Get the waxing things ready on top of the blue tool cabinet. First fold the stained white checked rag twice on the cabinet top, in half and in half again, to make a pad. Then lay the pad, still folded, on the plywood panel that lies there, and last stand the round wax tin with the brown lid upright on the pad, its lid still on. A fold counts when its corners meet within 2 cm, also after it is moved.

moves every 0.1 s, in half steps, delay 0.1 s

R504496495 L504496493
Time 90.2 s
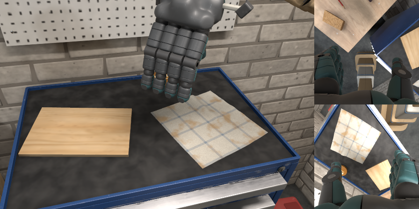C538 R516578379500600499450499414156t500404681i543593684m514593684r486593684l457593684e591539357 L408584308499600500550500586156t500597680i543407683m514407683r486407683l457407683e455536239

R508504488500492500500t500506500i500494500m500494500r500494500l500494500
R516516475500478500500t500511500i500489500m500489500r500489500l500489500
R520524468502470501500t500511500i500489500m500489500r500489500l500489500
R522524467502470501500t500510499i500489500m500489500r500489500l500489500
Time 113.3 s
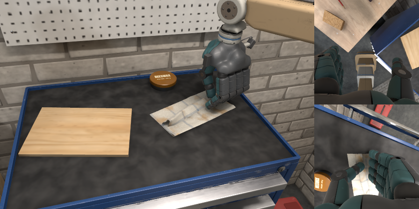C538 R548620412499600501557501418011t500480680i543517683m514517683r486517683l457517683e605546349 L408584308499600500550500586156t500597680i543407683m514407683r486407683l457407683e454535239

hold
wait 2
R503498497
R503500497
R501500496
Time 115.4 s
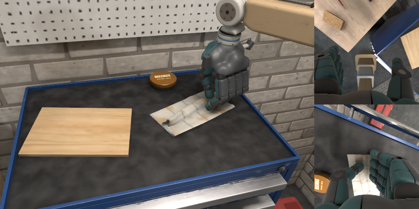C538 R547621413499600501557502418021t500476680i543523683m514523683r486523683l457523683e604547349 L408584308499600500550500586156t500597680i543407683m514407683r486407683l457407683e454535239

R496498505t500468498i500518500m500524499r500525499l500527498
R497498503t500478499i500516500m500525499r500526499l500528498
R497498503t500492500m500520499r500521498l500523498
R496496505t500500501m500513499r500514499l500516498
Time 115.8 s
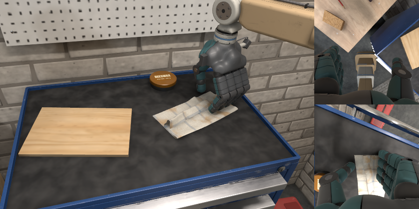C538 R546622415499600501557501418075t500448679i543549683m514549683r486549683l457549683e601548350 L408584308499600500550500586156t500597680i543407683m514407683r486407683l457407683e454535239

R496496505t500503501
R494496505m500497500r500498500l500500501
R494496505m500493501r500493501l500494501
R495496503m500492501r500492501l500492501
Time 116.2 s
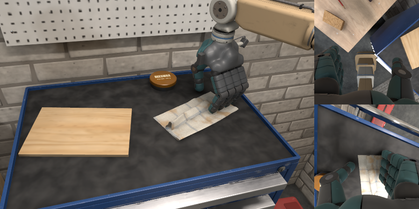C538 R545622417499600501557501418078t500449680i543554683m514554683r486554683l457554683e598549351 L408584308499600500550500586156t500597680i543407683m514407683r486407683l457407683e454535239

Rm500494501r500493501l500494501
R501496498m500495501l500495501
Rr500496500
R503494497r500497500
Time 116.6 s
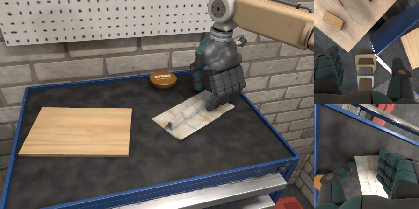C538 R544622418499600501557501418071t500450680i543547684m514547684r486547684l457547684e596550351 L408584308499600500550500586156t500597680i543407683m514407683r486407683l457407683e454535239

R502482499
R502466499m500499500r500499500
R503450497m500501500r500501500l500501500
R504448495
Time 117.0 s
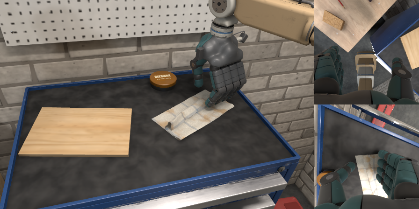C538 R544617418499600501557501418069t500450680i543545684m514545684r486545684l457545684e597548352 L408584308499600500551500586156t500597680i543407683m514407683r486407683l457407683e454535239

R502464494
hold
hold
hold
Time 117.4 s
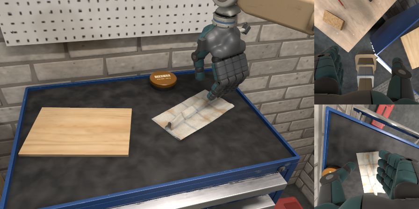C538 R544612418499600501557502418070t500450680i543546684m514546684r486546684l457546684e599544353 L408584308499600500550500586156t500597680i543407683m514407683r486407683l457407683e454535239

hold
R503494497
R494494479500498500500t500506500i500494500m500494500r500494500l500494500
R477494450500496500500t500511500i500489500m500489500r500489500l500489500
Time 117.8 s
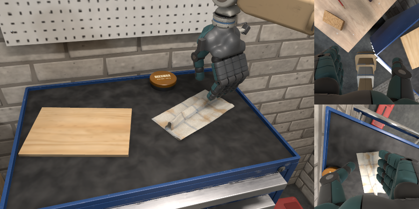C538 R544612418499600501557501418070t500450680i543546684m514546684r486546684l457546684e599544353 L408584308499600500550500586156t500597680i543407683m514407683r486407683l457407683e454535239

R465494427500494500500t500512500i500488500m500488500r500488500l500488500
R462492422500494500500t500512500i500488500m500488500r500488500l500488500
R460492422500494500500t500512500i500488500m500488500r500488500l500488500
R460494424500494500500t500513500i500488500m500488500r500488500l500488500
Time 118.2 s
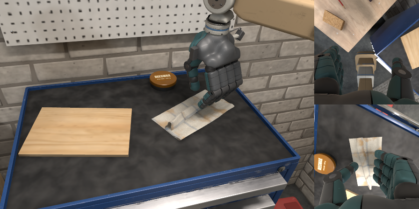C538 R536611403500600502560502420044t500462681i543532684m514532684r486532684l457532684e602545351 L408584308499600500550500586156t500597680i543407683m514407683r486407683l457407683e454535239

R462494424498494499500t500513500i500488500m500488500r500488500l500488500
R462494424498494501500t500513500i500494500m500494500r500494500l500494500
R460494422498492501500t500506500i500494500m500494500r500494500l500494500
R462494422498492499500t500506500i500497500m500497500r500497500l500497500
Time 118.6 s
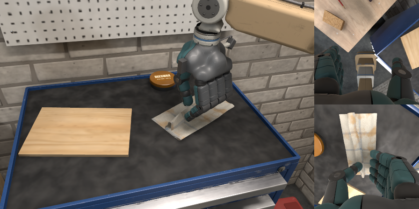C538 R527611386500600502564501423019t500475681i543520684m514520684r486520684l457520684e602551349 L408584308499600500550500586156t500597680i543407683m514407683r486407683l457407683e454535239

R469494441t500505498i500497499m500497499r500497499l500497499
R488496471t500503500i500499500m500499500r500499500l500499500
hold
hold
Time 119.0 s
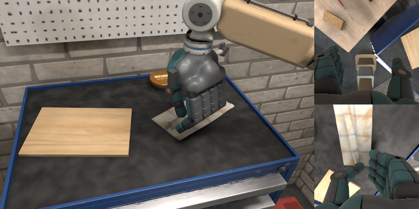C538 R522610377500600501566501425012t500479680i543517683m514517683r486517683l457517683e598558346 L408584308499600500550500586156t500597680i543407683m514407683r486407683l457407683e454535239

hold
hold
hold
R497496497
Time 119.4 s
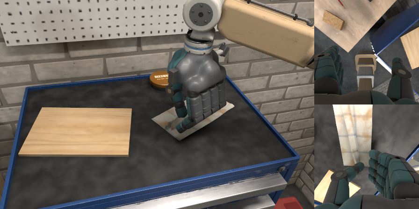C538 R522611377500600501566501425012t500479681i543517684m514517684r486517684l457517684e598557346 L409584308499600500551500586156t500597680i543407683m514407683r486407683l457407683e455535239

hold
hold
R502496499
hold
R501498498
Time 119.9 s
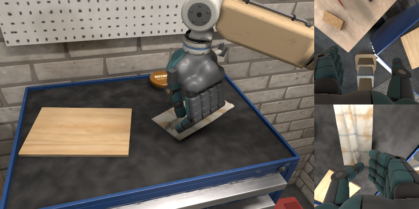C538 R521611377500600501566501425012t500479681i543517684m514517684r486517684l457517684e598558346 L408584308499600500550500586156t500597680i543407683m514407683r486407683l457407683e454535239

R496510505
R490524512501500502500
R488532513
R490530512
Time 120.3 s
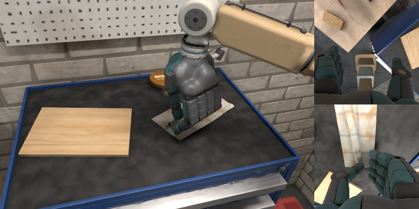C538 R520615379499600501566501425012t500479681i543517684m514517684r486517684l457517684e596560345 L408584308499600500550500586156t500597680i543407683m514407683r486407683l457407683e454535239

R496518505
R500504500
R503498497
R501498496
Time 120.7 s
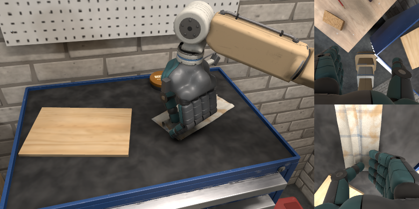C538 R518619381499600501566501425012t500479681i543517684m514517684r486517684l457517684e593564343 L408584308499600500550500586156t500597680i543407683m514407683r486407683l457407683e454535239

R501498496
hold
hold
hold
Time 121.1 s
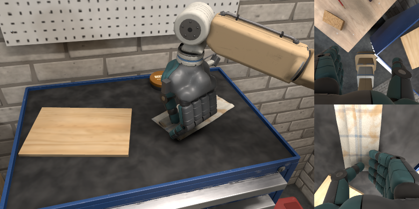C538 R518620381499600501566502425012t500479681i543517684m514517684r486517684l457517684e593564343 L408584308499600500550500586156t500597680i543407683m514407683r486407683l457407683e454535239

hold
R502496499
R501500498
hold
R501500496
hold
